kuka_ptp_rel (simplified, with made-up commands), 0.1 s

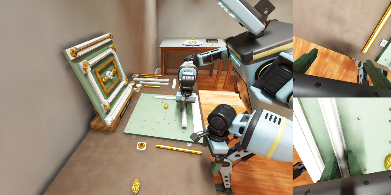R joints 98 -3 -88 88 73 -92 -1, 402 102 52, 0 0 -100, 100 2 0, 25. L joints 135 103 -117 132 -98 87 -138, 299 452 97, 0 0 -100, 19 -98 0, 110. Torso joints 421. Base. Camera 441 850 623, 22 -81 -54, -97 -24 -5

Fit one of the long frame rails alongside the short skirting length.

R: PTP_REL {A1 -0.10, A2 0.10, A3 -0.22, A4 0.19, A5 -0.33, A6 0.21, A7 -0.13}
R: GRIP(15.0)
